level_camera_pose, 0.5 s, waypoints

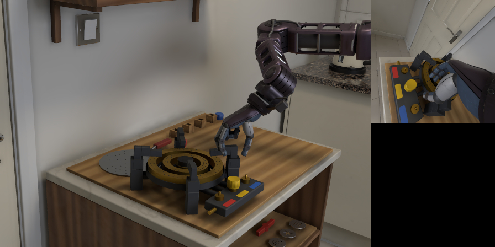R 142 471 1111, -1 99 -12, -100 -1 -3, 35, tips 13 16 104, 20 64 105, 5 64 105, -8 33 53, -18 33 49. Base. Camera 613, 2 34 94, 100 -5 0
R536618528499599488400499497035t500500500i500500500m500500500r500500500l500500500 B500500500

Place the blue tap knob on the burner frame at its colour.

R536611575487593466406499533039t500498500i500502500m500502500r500500501l500500501
